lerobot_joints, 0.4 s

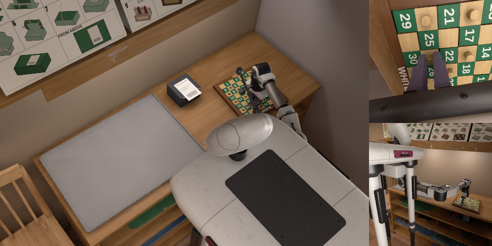R joints 105 88 -85 87 -92 95 -109, 510 -503 37, -1 1 -100, 100 2 -1, 11. Torso joints 561. Base. Camera -209 531 1593, 44 -37 -82, -62 -78 3
{"j1.pos": 104.8, "j2.pos": 88.4, "j3.pos": -85.5, "j4.pos": 86.6, "j5.pos": -91.7, "j6.pos": 94.8, "j7.pos": -109.3, "grip.pos": 10, "t1.pos": 560.6, "forward.pos": 0.0, "left.pos": 0.0, "turn_left.pos": 0.0}

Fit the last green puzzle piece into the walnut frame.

{"j1.pos": 104.8, "j2.pos": 88.4, "j3.pos": -85.5, "j4.pos": 86.6, "j5.pos": -91.7, "j6.pos": 94.8, "j7.pos": -109.3, "grip.pos": 28, "t1.pos": 560.6, "forward.pos": 0.0, "left.pos": 0.0, "turn_left.pos": 0.0}
